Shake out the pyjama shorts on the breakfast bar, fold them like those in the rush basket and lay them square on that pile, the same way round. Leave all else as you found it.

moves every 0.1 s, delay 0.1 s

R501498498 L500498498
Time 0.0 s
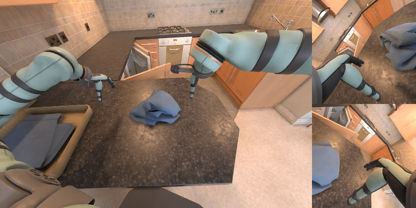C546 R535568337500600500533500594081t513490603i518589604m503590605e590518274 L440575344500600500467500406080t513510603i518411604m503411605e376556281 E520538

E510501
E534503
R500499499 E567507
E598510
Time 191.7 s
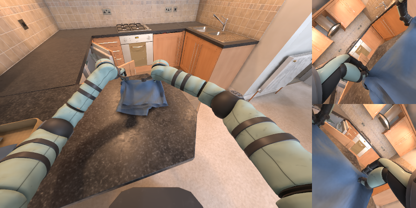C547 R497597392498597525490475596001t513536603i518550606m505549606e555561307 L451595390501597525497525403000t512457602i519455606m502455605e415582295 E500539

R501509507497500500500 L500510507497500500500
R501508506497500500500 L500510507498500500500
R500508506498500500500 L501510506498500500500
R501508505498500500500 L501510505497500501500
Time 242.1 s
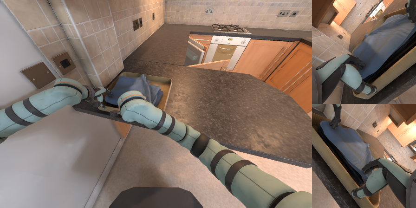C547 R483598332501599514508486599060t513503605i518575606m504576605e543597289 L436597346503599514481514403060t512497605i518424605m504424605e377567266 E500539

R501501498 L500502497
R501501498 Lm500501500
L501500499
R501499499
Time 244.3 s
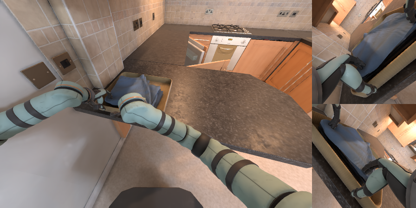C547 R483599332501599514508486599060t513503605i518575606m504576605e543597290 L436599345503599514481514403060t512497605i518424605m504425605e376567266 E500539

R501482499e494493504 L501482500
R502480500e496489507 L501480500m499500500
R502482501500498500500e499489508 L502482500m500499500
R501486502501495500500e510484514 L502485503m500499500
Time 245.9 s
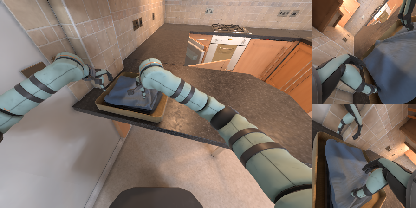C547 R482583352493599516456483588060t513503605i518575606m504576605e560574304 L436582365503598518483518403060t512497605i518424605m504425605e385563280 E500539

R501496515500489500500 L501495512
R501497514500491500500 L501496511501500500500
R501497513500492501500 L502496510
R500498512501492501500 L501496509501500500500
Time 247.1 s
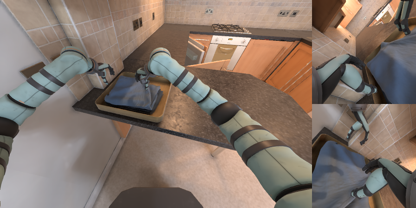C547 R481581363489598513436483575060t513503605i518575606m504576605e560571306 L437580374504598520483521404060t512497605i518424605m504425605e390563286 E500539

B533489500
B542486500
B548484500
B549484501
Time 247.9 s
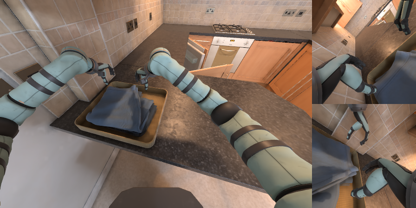C547 R481582362489599513436483575060t513503605i518575606m504576605e560571304 L437580373504598520483520404060t512497605i518424605m504425605e389563283 E500539

hold
hold
hold
hold
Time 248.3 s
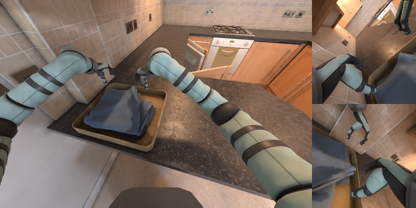C547 R481581363489598514436482575060t513503605i518575606m504576605e560571306 L437579373504598521483521404060t512497605i518424605m504425605e390563285 E500539

hold
hold
hold
hold
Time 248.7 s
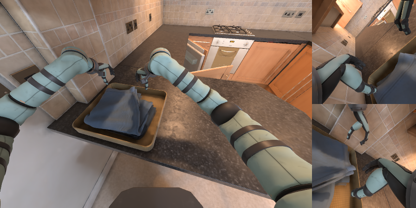C547 R481582363489599513436483575060t513503605i518575606m504576605e559571304 L437580374504598520483520404060t512497605i518424605m504425605e389563284 E500539

R497498499t500505500i500496500m500495500 L500499498t500496500i500504500m500505500
R494499502 L500501499
R493500503t500505500m500495500 L500502499t500496500i500505500m500505500
R493499503t500504500i500496500m500495500 L500502499t500496500i500505500m500505500
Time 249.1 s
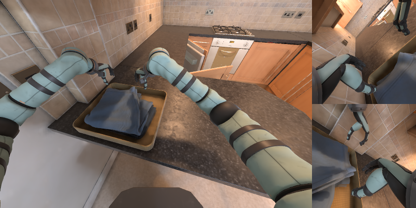C547 R479582364489599513436483575053t513507605i518572606m504572605e557570305 L436581374504598520483521404053t512494605i518428605m504429605e389564284 E500539

R492499502t500504500i500496500m500495500 L500502499t500496500i500505500m500505500
R491500502t500504500i500496500m500495500 L500503498499500500500t500496500i500505500m500505500
R491501503t500504500i500496500m500495500 L499503498t500496500i500505500m500505500
R491501503t500504500i500495500m500495500 L499504498t500496500i500505500m500505500
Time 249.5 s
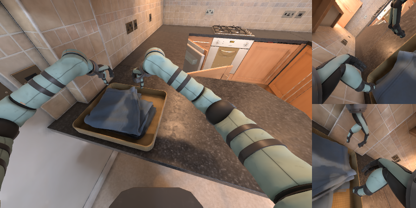C547 R475583366489599513436483575044t513511605i518568606m504567605e553569305 L436583374504598519483520403044t513490605i518433605m504434605e389564284 E500539

R491502503t500504500i500495500m500495500 L499504498500500501500t500496500i500505500m500505500
R491503503t500504500i500494500m500495500 L499504498t500496500i500505500m500505500
R491503502t500504500i500494500m500495500 L500505498499500500500t500496500i500505500m500505500
R491504502t500504500i500494500m500495500 L500506498499500500500t500495500i500506500m500505500
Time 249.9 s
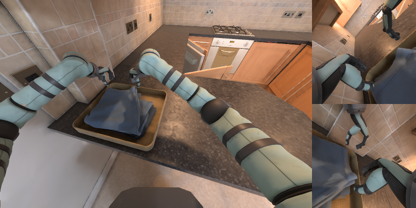C547 R471584368489599513436483575033t513515605i518562606m504561605e548568305 L435585373503598519483519403033t513486605i518439605m504440605e389566283 E500539

R492505502t500504500i500494500m500495500 L499506498t500495500i500506500m500505500
R493505502t500505500i500493500m500495500 L499506498t500495500i500506500m500505500
R494505502t500505500i500493500m500494500 L500506498t500495500i500506500m500505500
R495505501t500505500i500493500m500494500 L500506498499500501500t500495500i500506500m500505500
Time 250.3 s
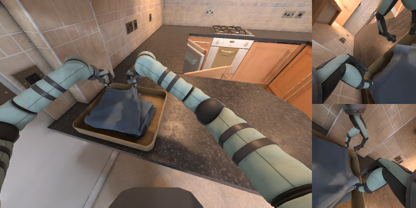C547 R466587369489599513436483575022t513520605i518554606m504555606e544567304 L434589373503598518483519403022t513481605i518446606m504446605e388567282 E500539

R496505501t500505500i500493500m500494500 L500506498t500495500i500506500m500505500
R497506500t500505500i500493500m500494500 L500506498t500495500i500506500m500505500
R498506500t500505500i500493500m500494500 L500505498t500494500i500506500m500505500
R499507500t500505500i500494499m500494500 L500505498t500494500i500506500m500505500
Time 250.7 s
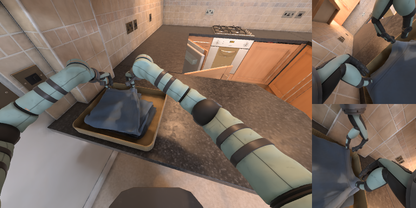C547 R464591370489599513436483575009t513526605i518546606m504547606e542568303 L434592372503598517483517403010t513475605i518453606m504452605e388569281 E500539

R499508499t500506500i500496499 L501505498t500494500m500505500
R499507499t499506500 L501504498t500494500i500503499m500504500
R499507499t499506499m500498499 L500504498t500494500m500503500
R500507499t500506500i500497499m500495500 L500504498t500494500i500503499m500506500
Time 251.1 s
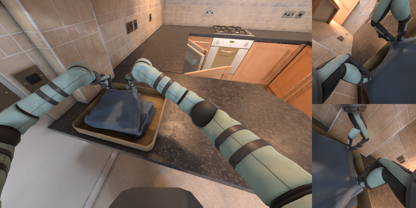C547 R463594371489599513436483575000t513531605i518541605m504543606e540569303 L433595372503598517483517403000t513469605i518459605m504457606e388570281 E500539

R501506498t500506500m500495500 L501503499t500493499
R501505498t500506500 L501502499t500492499
R501502499t500508499m500498499 Lt501491497i499504498m500502498
Rt502519493i498488495m500494496 Lt502480492i498512495m500506496
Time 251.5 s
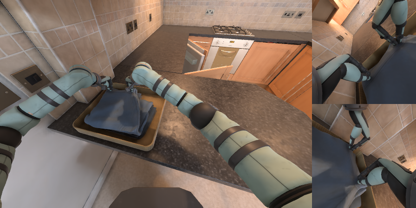C547 R463598371489599513436483575000t512533606i518541605m504539606e540571302 L433597372503598517483517403000t512467606i518459605m504461606e388571280 E500539

Rt504534484i496480489m501489493 Lt504468483i497520489m501510493
Rt506541475i495474483m502486491 Lt506461475i496525484m502513491
Ri496474483 Lt507463477m502512492
Rt507536477i496476485
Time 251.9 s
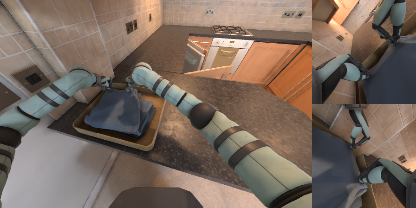C547 R463598371489599513436483575000t511541604i518538604m503538605e540571302 L433597372503598517483517403000t511459603i518463604m503462605e388571280 E500539

L502498499t507467479i496521486
hold
Lt507467478
Rt507533478
Rm502488492
hold
L501499499
R501499498
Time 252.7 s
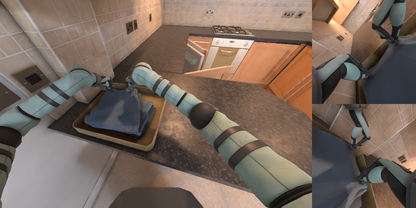C547 R463598371489599513436483575000t511544603i518538604m503537605e540571302 L433597372503598517483517403000t511459603i518463604m504462605e388571281 E500539

Rt507532479 L501500499
R501499499 L501500499
L501500499
R501499498 L501500499
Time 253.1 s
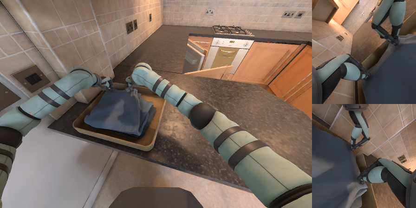C547 R463598371489599513436483575000t511544603i518538604m503537605e540571302 L433598372503598517483517403000t511459603i518463604m504462605e388571281 E500539

L501500499
R502499498
R502499499
R501499499
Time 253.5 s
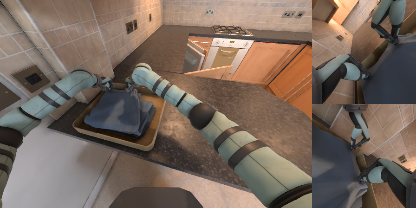C547 R463598371489599513436483575000t511544603i518538604m503537605e540571302 L433599372503598517483517403000t511459603i518463604m504462605e388572281 E500539

L501499499
R501499498
hold
hold
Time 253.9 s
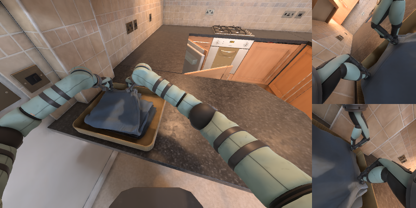C547 R463599371489599513436483575000t511544603i518538604m503537605e540571302 L433599373503598517483517403000t511459603i518463604m504462605e389572281 E500539

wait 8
R501499499 L501499499
hold
R501499498 L501499499
R501499498 L502499499
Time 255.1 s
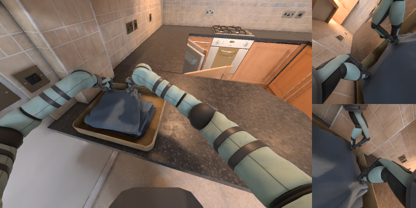C547 R463599371489599513436483575000t511544603i518538604m503537605e540571302 L433599373503598517483517403000t511459603i518463604m504462605e389572281 E500539

R502500499
L501499499
hold
R501499498 L501499499
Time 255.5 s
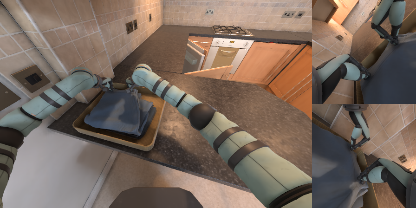C547 R463600371489599513437483575000t511545603i518538604m503537605e540571302 L433600373503598517483517403000t511459603i518463604m504462605e389572281 E500539

hold
R501499499 L501499499
R501500499 L501499499
L501499499
L501499499
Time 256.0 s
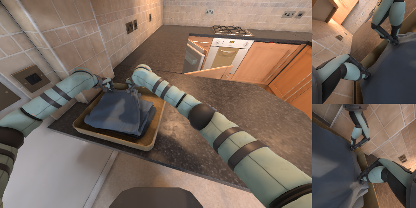C547 R463600371489599513437483575000t511545603i518538604m503537605e540571302 L433600373503598517483517403000t511459603i518463604m504462605e389572281 E500539

L501499499
R502500498
L502499500
R503499498
R504500498 L503499500
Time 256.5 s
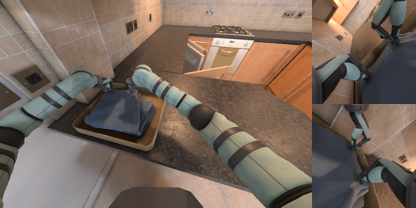C547 R463600371489598513436483575000t511545603i518538604m503537605e540572302 L434600373503598517483517403000t511459603i518463604m504462605e389572281 E500539

R504500498 L503499500
R505500497 L503499500
R505500497 L504500501
R506500497 L504499501
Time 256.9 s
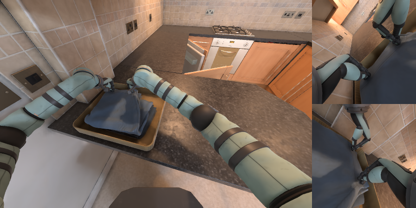C547 R464600370489598514436483575000t511545603i518538604m503537605e542573302 L435601374503598517483517403000t511459603i518463604m504462605e390573282 E500539

R507501497 L504499501
R507501497 L504500501
R507501497 L504499501
R507501497 L505499501
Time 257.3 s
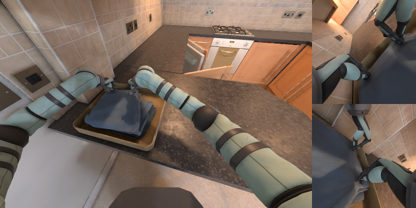C547 R466601370489598514436482575000t511545602i518538604m503537605e544574302 L436601375503598517483517403000t511459603i518463604m504462605e391573283 E500539

R507501497 L505500501
R507501497 L504499501
R507500498 L504499501
R506501498 L503500501
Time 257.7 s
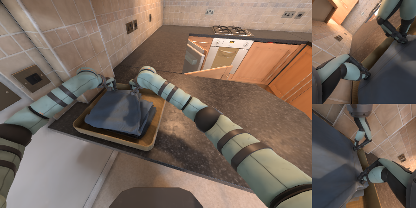C547 R468600369489598514436482575000t511546602i518537604m503537605e547575302 L437601375503598517483517403000t511459603i518463604m504462605e392573284 E500539

R506501498 L503500501
R505500498t507529480
R505501498 L502500500
L502500501
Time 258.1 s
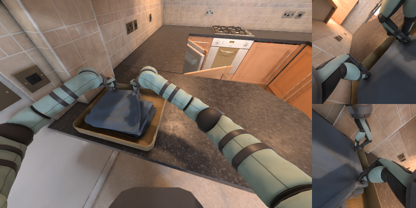C547 R469601368489598514436482575000t511546602i518537603m503538605e548576303 L438601376503598517483517403000t511459603i518463604m504462605e393573284 E500539

R504500499
L502501500
Ri496479486
hold
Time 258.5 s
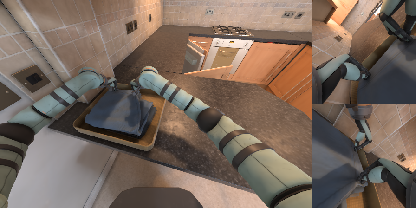C547 R470600368489598513436483575000t511547602i518536603m503538605e548576303 L438601376503598517483518403000t511459603i518463604m504462605e393574285 E500539

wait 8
R502497499 L501497499
R502493499 L501493499
R502490499 L501489500
R502487498 L501487499
R502487498 L501487498
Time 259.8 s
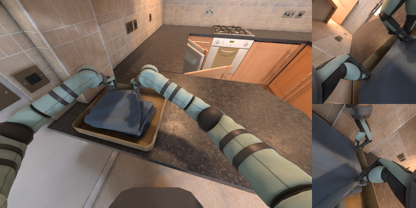C547 R470598368489599513436483575000t511547602i518536603m503537605e548575302 L438599376503598517483517403000t511459603i518463604m504462605e393572284 E500539

R502487498t506527482i496480487 L500487498t506468479i496521486
R502487498t504513492i498492495m500500498 L500487498t504482490i498509495m500501498
R503487498500501500500t502484503i501515503m499521502 L501487498t502512501i500485503m499477504
R504486496t501460504i502536502m498536502 L501486498t501535502i501466502m499465501
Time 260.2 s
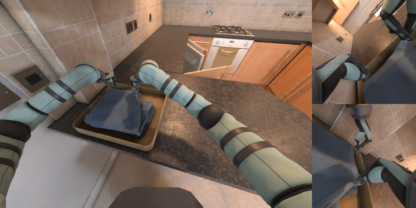C547 R470593368489599513437483575000t512547601i518537603m503538605e549573304 L438594376503598517483517403000t511459603i518461604m503460605e392569285 E500539

R505486495500502500500t501459504i501532502m500535501 L501485497t502535502i500466501m499470501
R506486493t501464503m501520500 L500484495t501530501i499477500m501484498
R506485492500501500500t501482499i498513499m502510499 L499484494t500515499i499488499m501492498
R507485491500502500500m501504499 L499485493t500507499i499495499m501495499
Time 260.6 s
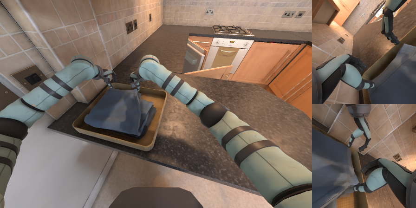C547 R472587366489599514438483577050t512508606i520570606m503572606e551571304 L438588375503598517483518403051t513493605i518428606m503429606e391566285 E500539

R508486490500502500500 L499486493
R509488489 L499487492
R509488488500501500500 L498487491
R509489488500502500500 L499488491
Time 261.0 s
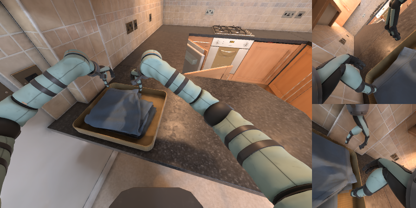C547 R475582362490598514440483578060t513503605i518576605m503576605e555571305 L437582372503598517483518403059t513497605i518425605m503424606e389563284 E500539

R509490488 L498489491500500499500
R509491488500501500500 L498490491
R509491488500501500500 L498491492
R508493489500501500500 L499493492
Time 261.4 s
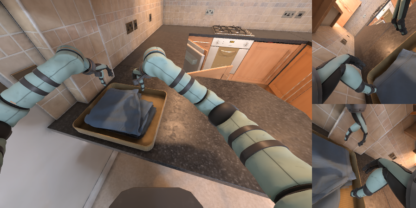C547 R479578357490598515442482579060t513503605i518576605m503576605e558571305 L435578368504598518483518403060t513497604i518424605m503424606e386561282 E500539

R508494490500501500500 L499493492
R508494490 L499493493
R507495491499501500500 L499494493
R504497494
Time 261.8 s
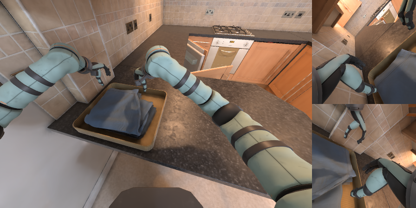C547 R482576353490598515443482580060t513503605i518576605m503576605e561572305 L435576366504598517483518403060t513497604i518424605m503424606e385560280 E500539

R502498497500500500500
hold
R501498499
R502498498t500496500i500504500m500504500 L501498498t500503500i500498500m500498500
R506496493501502500500t500490500i500510500m500510500 L503495493t500508500i500492500m500492500
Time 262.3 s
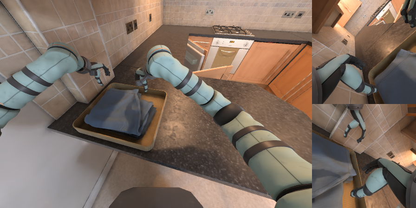C547 R483576352490598514443483581060t513503605i518576605m503576605e562572305 L434576365504598517483518403060t513497604i518424605m503424606e384560279 E500539

R511493488501504501500i500508500 L505493489501500500500t500510500m500490500
R515492485501505501500i500505500 L506491486502500500500i500493500
R516492484501505500500 L506491485502500500500
R518491482502505500500 L507490483502500500500
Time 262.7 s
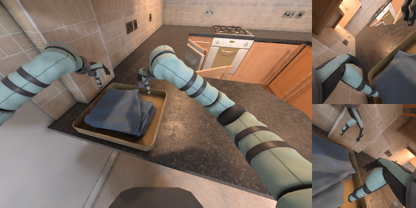C547 R487573347490598517448481583079t513493604i518585606m503585605e567572304 L436573361504598519483520403079t513507604i518415605m503415606e382558277 E500539

R520491480502506501500 L507490482
R522490478502507501500 L508489480502500499500
R524488476502508501500 L509487478
R525487475502508501500 L509487477502500500500
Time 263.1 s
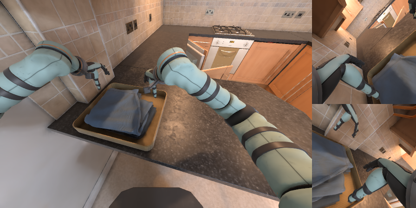C547 R496570339490597521457477587080t513493604i518585606m503585605e575571303 L439569353505597522484523404080t513507604i518415605m503414606e379555274 E500539

R525488475502508500500 L509487476503500500500
R524488475502509500500 L509487477503501499500
R524488476502508501500 L508488478
R523489477501507501500 L508488479502500500500
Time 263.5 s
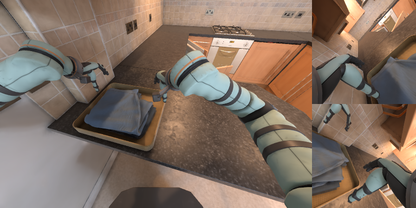C547 R507565329492596526469473591080t513493604i518585606m503585605e584563303 L442564343505596526483527405080t513507604i518415605m503414606e377551270 E500539

R521490479501507500500 L508489481
R518490482501507500500 L507490483501500500500
R516491484501506500500 L506491485502500499500
R515492485501505500500 L505492486
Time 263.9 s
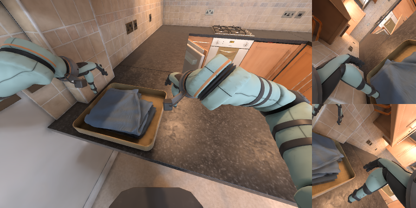C547 R515561321494595529479470593080t513493604i518585606m503585605e592551301 L445560336505596529484530406080t513507604i518415605m503414606e375547268 E500539

R513493486501504501500e510485494 L504493488501500500500
R507495491 L503495492
L502498497
R501499500
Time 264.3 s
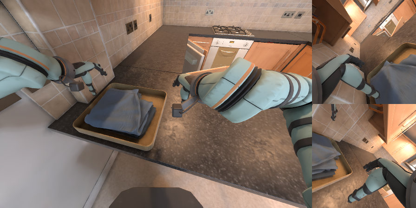C547 R519559317494595531483469593080t513493604i518585606m503585605e595546299 L447558332506595531484531406080t513507604i518415605m503414606e375545267 E500539

hold
hold
hold
hold
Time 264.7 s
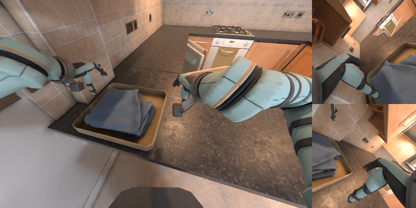C547 R519559317494595530483469594080t513493604i518585606m503585605e595546299 L447558332506595530484531406080t513507604i518415605m503414606e375545267 E500539

hold
hold
hold
hold
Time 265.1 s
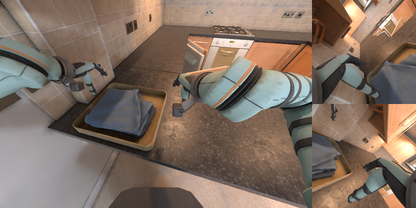C547 R519559317494595530483469594080t513493604i518585606m503585605e595546299 L447558332506595530484531406080t513507604i518415605m503414606e375545267 E500539

hold
hold
hold
hold
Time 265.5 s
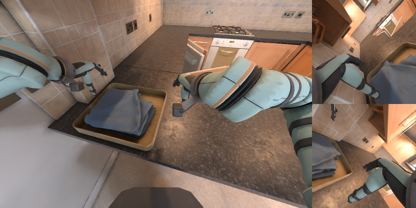C547 R519559317494595530483469594080t513493604i518585606m503585605e595546299 L447558332506595530484531406080t513507604i518415605m503414606e375545267 E500539

done
